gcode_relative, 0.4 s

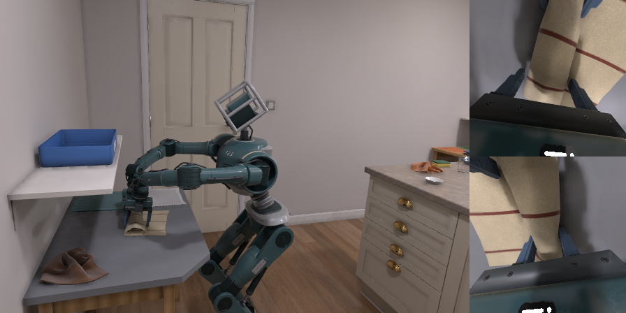R 530 -80 780, 1 10 -99, 100 -4 1, 42. L 532 37 787, 14 -9 -99, -99 5 -15, 87. Base. Camera 565 1397 1426, -32 -92 -24, -95 32 4

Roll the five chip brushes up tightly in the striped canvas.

T2 G91 G1 X2.4 Y-1.2 Z-6.7 A0.2 B7.6 C0.0 S87.1
